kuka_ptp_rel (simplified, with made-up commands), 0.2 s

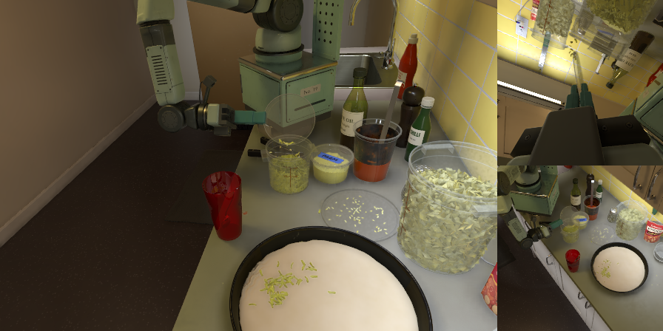R joints -4 64 14 111 51 84 -23, 233 232 1104, -74 67 0, -55 -61 -57, 6. Camera 590 837 1443, -38 -74 -56, -86 50 -8

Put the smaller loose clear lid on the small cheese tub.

PTP_REL {A1 -2.96, A2 -0.57, A3 -2.99, A4 -0.59, A5 2.00, A6 2.19, A7 16.31}
GRIP(0.0)
